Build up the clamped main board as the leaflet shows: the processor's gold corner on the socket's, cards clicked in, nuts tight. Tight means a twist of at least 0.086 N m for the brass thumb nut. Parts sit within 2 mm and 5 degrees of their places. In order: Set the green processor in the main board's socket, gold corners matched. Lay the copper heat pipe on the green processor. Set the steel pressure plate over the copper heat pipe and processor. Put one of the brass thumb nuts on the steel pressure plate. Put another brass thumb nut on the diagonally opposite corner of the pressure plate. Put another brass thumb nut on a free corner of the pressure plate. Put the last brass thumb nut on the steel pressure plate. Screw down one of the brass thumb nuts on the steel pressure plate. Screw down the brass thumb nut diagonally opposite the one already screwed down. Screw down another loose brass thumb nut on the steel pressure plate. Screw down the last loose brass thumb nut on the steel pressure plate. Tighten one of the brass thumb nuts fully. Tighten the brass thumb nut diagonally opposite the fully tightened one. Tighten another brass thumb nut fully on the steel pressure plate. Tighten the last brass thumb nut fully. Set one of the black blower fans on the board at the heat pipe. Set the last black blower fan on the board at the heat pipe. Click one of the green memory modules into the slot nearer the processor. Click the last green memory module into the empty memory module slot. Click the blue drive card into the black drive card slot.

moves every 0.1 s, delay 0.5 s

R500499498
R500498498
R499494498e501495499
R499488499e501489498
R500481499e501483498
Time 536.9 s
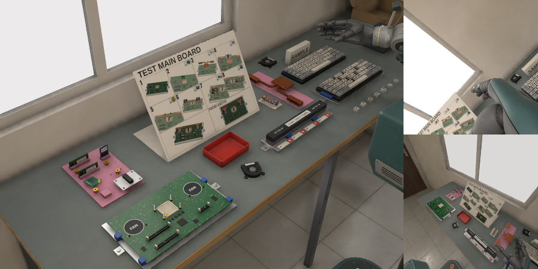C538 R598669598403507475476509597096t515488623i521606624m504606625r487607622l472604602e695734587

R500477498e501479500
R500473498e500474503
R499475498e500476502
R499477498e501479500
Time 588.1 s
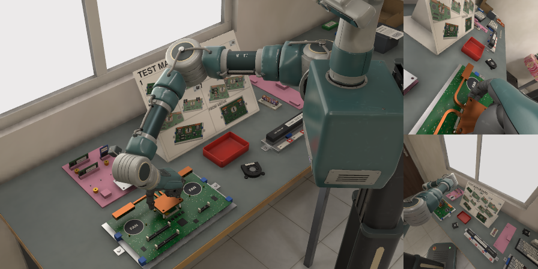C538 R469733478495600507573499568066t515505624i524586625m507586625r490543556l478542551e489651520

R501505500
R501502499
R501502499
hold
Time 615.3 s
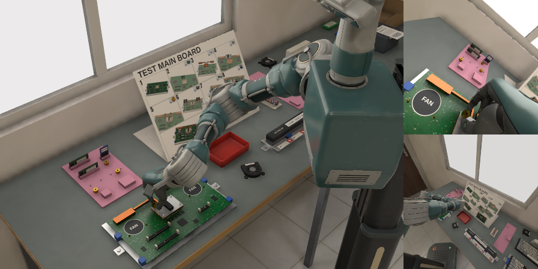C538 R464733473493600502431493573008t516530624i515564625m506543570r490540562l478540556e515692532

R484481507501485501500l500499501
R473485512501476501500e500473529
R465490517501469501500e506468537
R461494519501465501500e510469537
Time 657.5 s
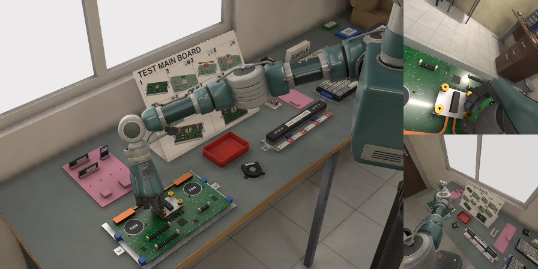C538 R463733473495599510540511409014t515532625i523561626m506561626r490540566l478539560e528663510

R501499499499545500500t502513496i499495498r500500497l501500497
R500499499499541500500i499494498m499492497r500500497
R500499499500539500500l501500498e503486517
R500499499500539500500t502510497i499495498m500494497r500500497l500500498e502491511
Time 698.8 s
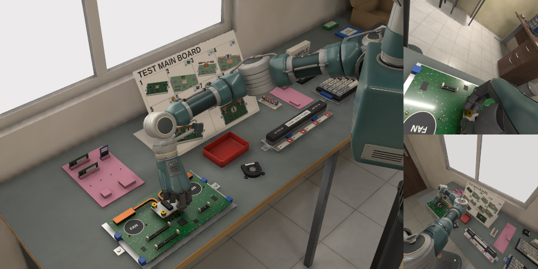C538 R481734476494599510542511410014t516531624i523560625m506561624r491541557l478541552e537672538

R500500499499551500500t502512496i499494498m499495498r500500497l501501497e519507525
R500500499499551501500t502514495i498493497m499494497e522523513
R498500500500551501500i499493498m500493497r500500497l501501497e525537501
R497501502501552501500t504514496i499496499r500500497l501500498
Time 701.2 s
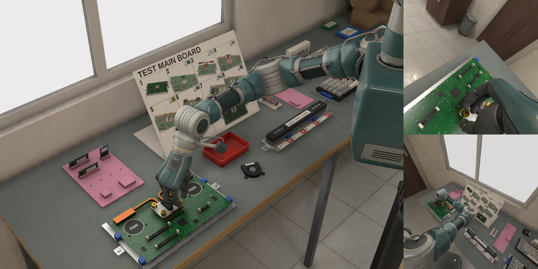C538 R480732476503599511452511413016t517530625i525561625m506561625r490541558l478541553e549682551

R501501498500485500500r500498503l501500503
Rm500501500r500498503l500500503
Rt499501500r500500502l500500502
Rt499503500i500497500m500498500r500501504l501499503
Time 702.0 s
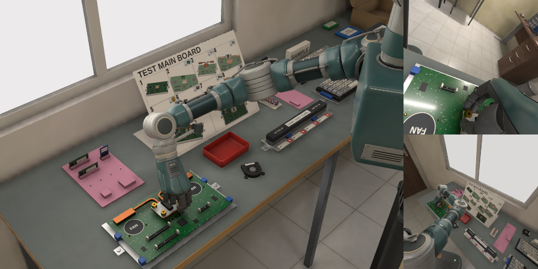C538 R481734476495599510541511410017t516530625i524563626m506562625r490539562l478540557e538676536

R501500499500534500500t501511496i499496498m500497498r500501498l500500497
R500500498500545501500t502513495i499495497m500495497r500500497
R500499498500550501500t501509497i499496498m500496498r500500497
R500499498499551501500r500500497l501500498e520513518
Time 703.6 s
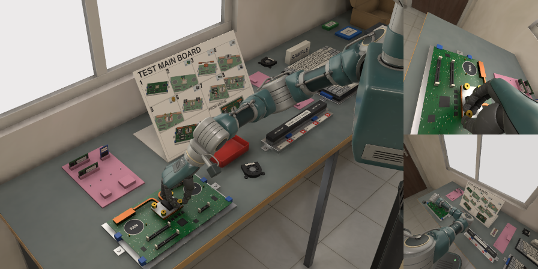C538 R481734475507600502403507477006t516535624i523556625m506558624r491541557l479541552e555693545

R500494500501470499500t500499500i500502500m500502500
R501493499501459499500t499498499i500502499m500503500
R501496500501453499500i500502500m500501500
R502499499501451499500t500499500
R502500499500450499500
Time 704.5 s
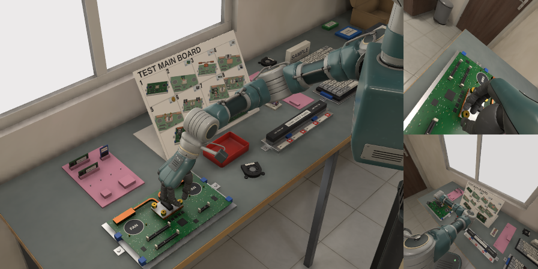C538 R481732476505600508429509430013t516532624i524559625m506560624r491540557l478541552e552686550

R502503499499463500500
R501501499500482500500
Rt499500500i500501500m500501501r500499502l500500502
Ri500502500m500502501r499501505
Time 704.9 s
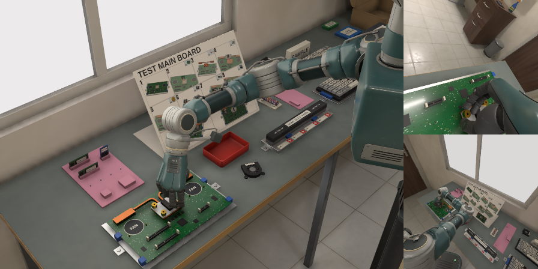C538 R481733476500599511492511401013t516531624i524560625m506560624r491540557l478541552e545680546

Ri500501500m501502501r499500509l501499505
R500499499500502501500t499505500i500496500m501497500l501498506
R501499498500505501500i500496500m500496500
R501500498500512500500t500505500i500496500m500496500
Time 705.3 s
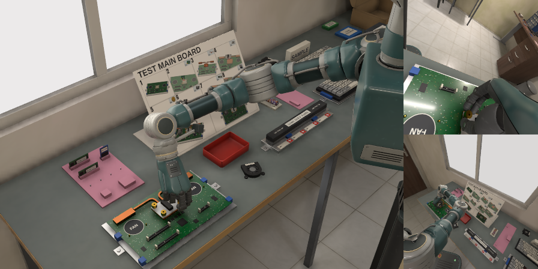C538 R481734476495599510542511410013t516531624i524560625m506560624r491540557l478541552e539677536

R501500498500520500500t500503499i499500500m500500499
R500500498500531500500t501508497i499498499m500498498r500500498l500501499
R500500499500543501500t502513495i499496498m500496498r500500497l501500497
R500500499499550501500t502510497i500497499m500497499l501500497e521509527
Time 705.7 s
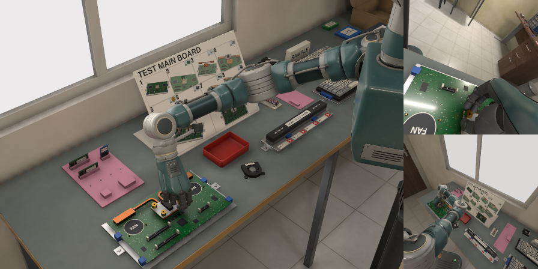C538 R481734476495599510541511409013t515532624i524560625m506561625r490540565l479540557e539677536

R500499498499552501500i499496499r500500497l501500497
R499500498499551500500t502510497i499495498m499496498r500500497
R498500499500551500500t503510497i499497499m499496499l500500498
R498502500500552500500t503513496m499496499r500500497l500500498
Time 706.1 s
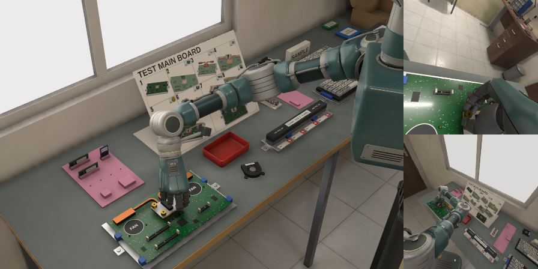C538 R481734476498599511514511402009t514534624i523558625m506559624r490540566l479539559e542680541

R499501500500553500500t502514495i499497499l500500498
R499500500500544500500r500501497l500501498
R499500500501525500500i499496499
Rt501513496m500496498r500501498l500501499
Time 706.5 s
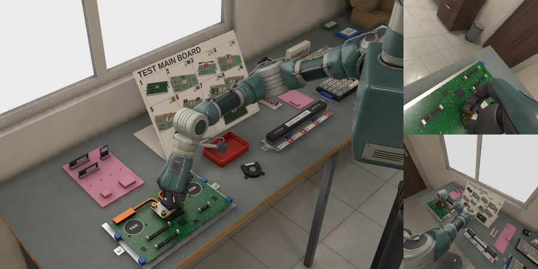C538 R481734475503600509446509416007t514535624i523556624m507558624r490540562l479539555e550684550

hold
hold
R499500500501497500500t500508498i500498499m500498499
R499500500501492500500t500501500i500499500m500500501
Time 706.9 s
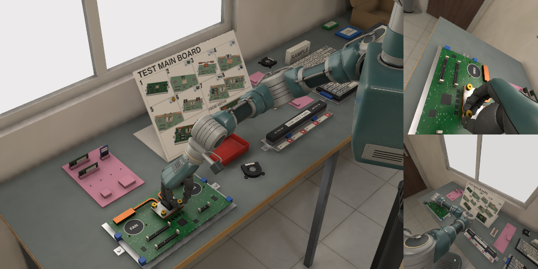C538 R481734475507600503405507471007t516535624i523557624m506558624r490540559l479540553e554691547

R500496500501479499500t500499500i500501500m500501500
R500493499501465499500i500502500m500502500
R501494499501456499500t500499500i500503500m500503500
R501497499501452499500t500499499
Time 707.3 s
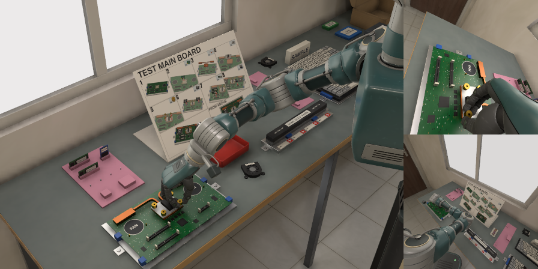C538 R481734475506600503403507477007t516535624i523556625m506557624r490541557l479541552e554692545

R501499499500450499500i500503500m500502500r500500501l500500501
R501500499500450499500m500502500r500500504l500499504
R501501499500450500500t499499500i500502500r500499503l500499503
R502503498500450500500i500502501r500499506l501498503
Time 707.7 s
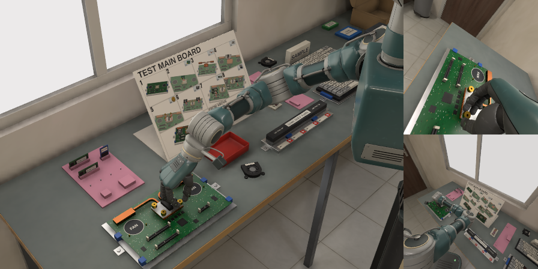C538 R481732475505600506417508445011t516532625i523558625m506559624r490541557l479541552e553688549

R502504498500450500500l501499503
R502504499500454499500r500501503
R501502499500470499500r500500502
R501501499500488500500l500500502
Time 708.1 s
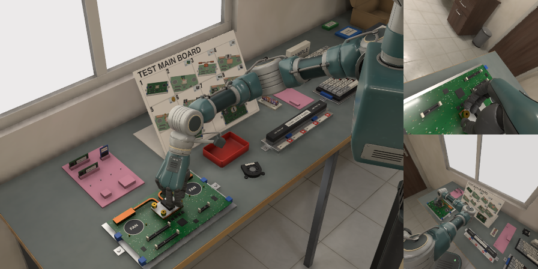C538 R481732476501599511472510405015t516531624i523561625m506562625r490541560l478540554e548681549

Rr500500502
hold
hold
hold
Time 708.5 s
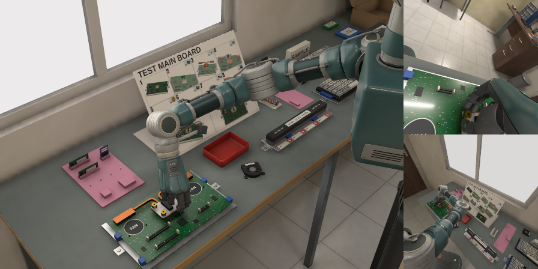C538 R481734475496599510537511408017t515531624i523563626m506562625r491540564l479539557e539677538

R501500499500503500500t500504501i500494500m500496501
R501500499500507500500
R501500499500515500500t500504500i500494499m500495500
R500500499500524500500i500498499m500498499
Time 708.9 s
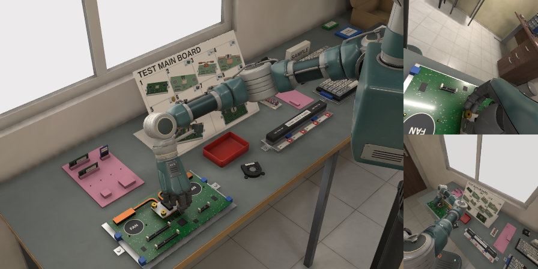C538 R481734476495599509542511410017t515531624i523563626m506562625r491540566l479539559e538677536

R499500500501537500500t501509497i500497498m500496497r499500498l500501499
R499500500501547500500t502514495i499496498m499492496r500500497l501500497
R498500500500551501500t503515495i499495498m499489495l501500497e519507526
R497501500500552501500r500500497l501500497e519512518
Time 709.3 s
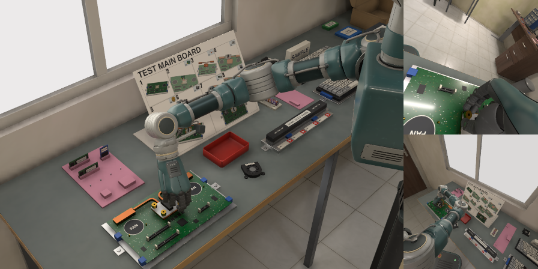C538 R481734475496599510535511407012t515532625i523558626m506561626r491540566l479539559e539677537

R494501502501553501500r500500497l501500497e519521506
R493501505501554501500m497487495r500500497e517523498
R493501508502555502500r500500497l500500498
R492500511502553502500r500500497l500501498
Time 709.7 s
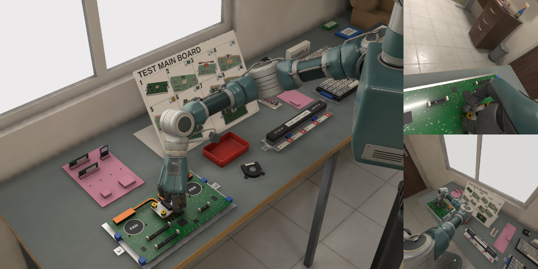C538 R482734475502599510482511402011t514534624i523554624m508566627r490540564l479539557e545681545

R492500513503537502500m496489496
R497502509502517500500r499501498l500501499
Ri499496499l500501499
hold
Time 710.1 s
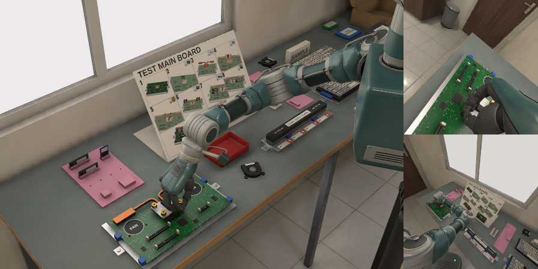C538 R483734472508600505421509439000t516543622i523553623m510564627r491540561l480539554e552688548

R501502506r500501499l500501499
R501502506502498500500t494501500i500498500m500498499r500500501l500500501
R501502506501493500500t494494501i500504500m500502500r500500504l500500503
R501498505501480500500t493489503i501508501m500505501r500502506l501498507
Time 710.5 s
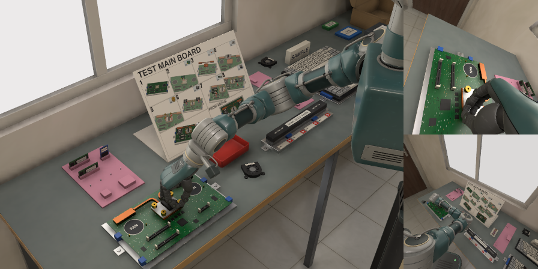C538 R480734473507600502403508477000t522543622i523554624m506557624r490540558l479540552e554694544

R501495505502467499500t493487503m500506501r500500507l500499505
R501495504502457500500t491488503
R501497501500452500500t493493501m500502500l500500502
R501499498500450499500t499499500
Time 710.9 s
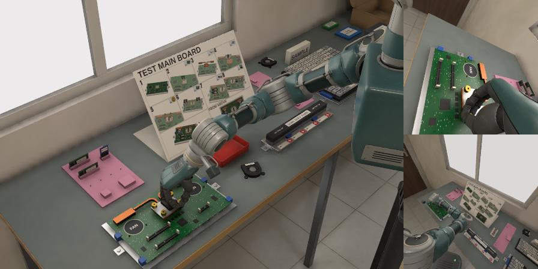C538 R481733474507600503403507475000t522543622i523555625m506557624r490541558l479541552e554694544

R501499497500450499500t501502499
R501500497500450500500
R502503499500450500500
R502505499500450500500
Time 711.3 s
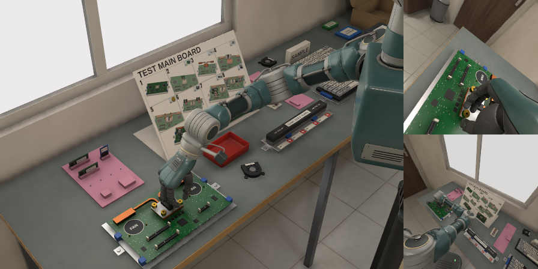C538 R481732476505600508426509433018t514530625i524562625m506563625r490541565l478540558e553688549

R502504499500453500500t501500500
R501502499500468500500
R501501499
hold
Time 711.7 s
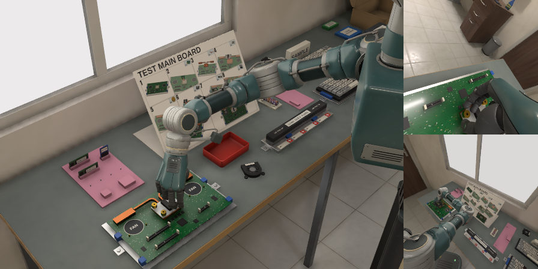C538 R481732476500599511488511401017t514531624i524562626m506563625r490541566l479539559e546682547

R501500500500500500500
hold
hold
R501499498500503500500t500501500i500497500m500498500
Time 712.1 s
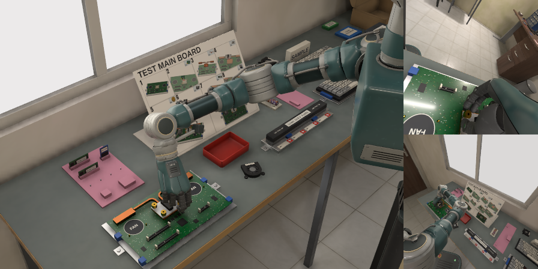C538 R481734475495599510541511410017t515531624i524562626m506563625r490541566l479539559e539678536

R501499498500507500500t500504500i500494500m500496500
R501500499500515500500m500495500
R501500499500524500500t500499500i500496500m500495500
R500500499500536500500t500502499i499498499m500500499
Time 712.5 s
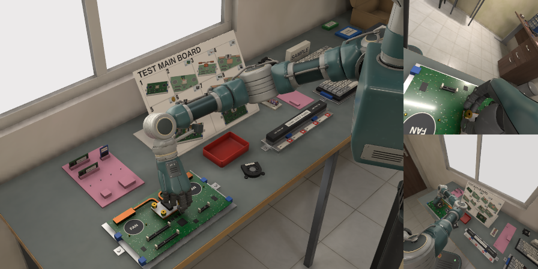C538 R481734476495599510542511410017t515531624i524562626m506563625r490541566l479539559e538678535

R499500499500547500500t501507498i499497499m500499499r500500499l500500499e519509526
R500500499500551501500t501508498i499497499r500500497l501500497
R500499499500551501500t501509498i499495498m500497499
R499500499500551500500r500500497
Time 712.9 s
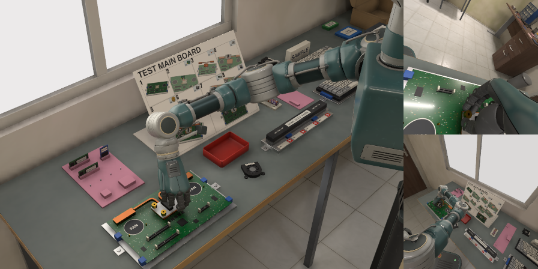C538 R481734475497599510527511404011t515532624i524557626m506559625r490541566l479539559e540679537

R497500500500552500500t502510497m499496498r500500497l500500498
R497502501500553500500t503512496m499496498l500500498
R499502501500552500500t502513496r500500497l500500498
R499501500501537500500i499497499m499496499r500500497l500501498
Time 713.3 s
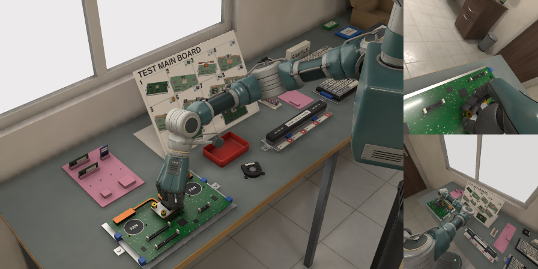C538 R481734475502599510464510407008t514534624i523556625m507559625r490541564l479539557e547683547

R499501500501517500500t501512496m499495498l500501498
Rr500501497l500501498
hold
Rt500511497m500497499
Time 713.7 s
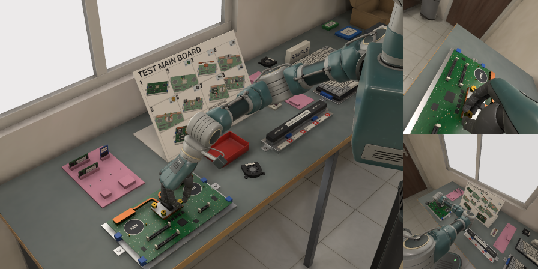C538 R481734475507600504411508455006t516534624i523554624m507558624r490540561l479539555e553688549

R500500500501497499500t500504499i500499500m500499500r500500501
R500500500501494499500t500499500i500501500m500501500r500499501l500500501
R500498500501482499500t500499500m500501500
R501494500501468499500t500499500i500502500m500502500
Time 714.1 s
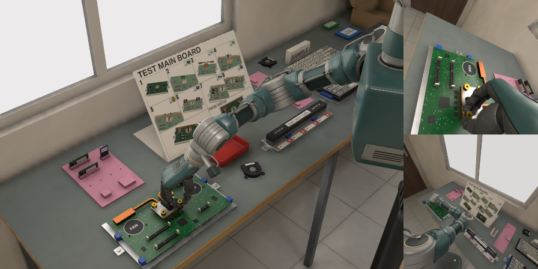C538 R481734475507600502403507478006t516534624i523554624m506557624r490541557l478541552e554692545

R501493499501457500500t500499500i500502500m500502500
R501496499500452500500
R501499499500450499500
R501500499500450499500i500502500r500500501
